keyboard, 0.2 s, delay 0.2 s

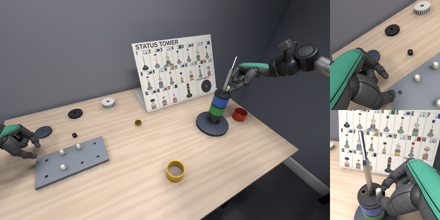R 255 310 480, -55 82 -19, -37 -4 93, 0, tips 17 37 123, 18 56 126, 7 45 63, -10 43 56, -22 41 51. L -381 429 273, 27 96 9, 30 0 -95, 13, tips 15 -27 125, 15 -66 126, 6 -44 74, -10 -40 66, -21 -39 60. Base. Head -16 32. Camera 1255, 3 67 74, 100 -5 0

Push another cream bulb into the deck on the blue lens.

R> d1 r4 s1
